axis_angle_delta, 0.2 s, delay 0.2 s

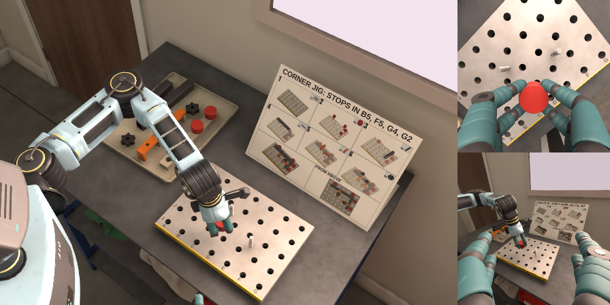R 440 -129 321, 31 94 -15, 95 -32 -2, 112, tips 19 -66 131, 19 66 131, -19 66 131, -19 -66 131. L 460 164 114, 19 2 -98, 1 -100 -2, 18, tips 19 17 130, 19 -17 130, -19 -17 130, -19 17 130. Base. Camera 382 -401 1192, 10 58 -81, 99 -16 0

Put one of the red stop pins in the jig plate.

right position: 0.0 -0.1 0.0; rotation: 0.48 -0.75 0.46 0.1
left position: 8.2 -9.4 -0.3; rotation: -0.08 -0.05 -1.00 13.1; gripper: 0.3; thumb: -0.1 -1.5 -0.6; index: 0.0 2.2 -1.0; middle: 0.0 2.1 -1.0; ring: 0.0 -2.1 -1.0
